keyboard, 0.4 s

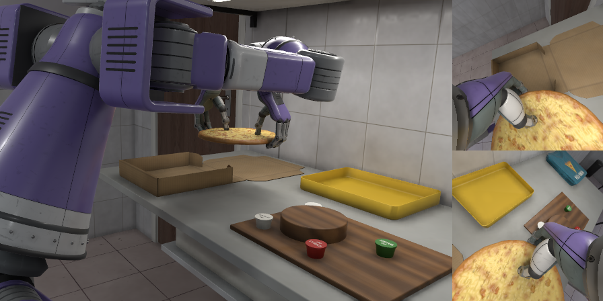R 116 197 1133, -32 89 33, 71 46 -54, 41, tips 15 20 124, 21 78 126, 4 75 126, -13 77 121. L -15 198 1234, 40 89 -22, 71 -46 -54, 41, tips 15 -20 124, 21 -78 126, 4 -75 126, -13 -78 122. Base. Camera 381, 1 21 98, 100 -3 0

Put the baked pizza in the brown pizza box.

R> x15 L> x15 B 14 22 12.6
